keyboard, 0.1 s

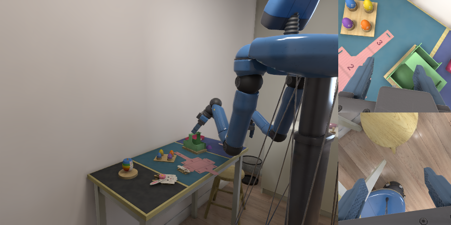R 622 522 1589, -5 99 14, 92 -1 39, 94. L 173 386 1323, -55 82 16, 29 1 96, 68. Base. Camera 554, 0 20 98, 100 0 0

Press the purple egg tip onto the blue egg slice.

L> d20 f6 w14 e4 x11
